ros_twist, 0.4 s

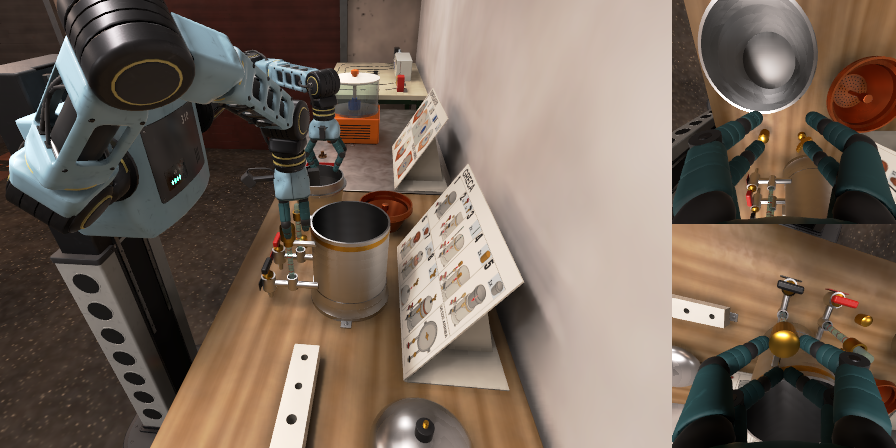R 345 -29 220, 1 2 -100, -24 97 2, 28, tips 18 -22 130, 19 22 131, -19 7 126, -19 -8 126. L 363 321 201, 0 0 -100, 100 -1 0, 44, tips 19 30 131, 19 -30 131, -19 -30 131, -19 30 131. Base. Camera 492 -646 634, -9 83 -55, 100 10 -2

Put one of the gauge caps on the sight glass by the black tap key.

right_twist: {linear: {x: -0.015, y: 0.022, z: 0.005}, angular: {x: 0.11, y: -0.11, z: 1.37}}
right_gripper: {position: 0.031}
right_thumb: {thumb_x: 0.000, thumb_y: 0.000, thumb_z: 0.000}
right_index: {index_x: 0.000, index_y: 0.003, index_z: 0.000}
right_middle: {middle_x: 0.000, middle_y: 0.012, middle_z: 0.003}
right_ring: {ring_x: 0.000, ring_y: -0.014, ring_z: 0.004}
left_twist: {linear: {x: 0.000, y: 0.000, z: 0.000}, angular: {x: 0.00, y: 0.00, z: 0.00}}
left_gripper: {position: 0.044}
left_thumb: {thumb_x: 0.000, thumb_y: 0.000, thumb_z: 0.000}
left_index: {index_x: 0.000, index_y: 0.000, index_z: 0.000}
left_middle: {middle_x: 0.000, middle_y: 0.000, middle_z: 0.000}
left_ring: {ring_x: 0.000, ring_y: 0.000, ring_z: 0.000}
cmd_vel: {linear: {x: 0.000, y: 0.000}, angular: {z: 0.000}}
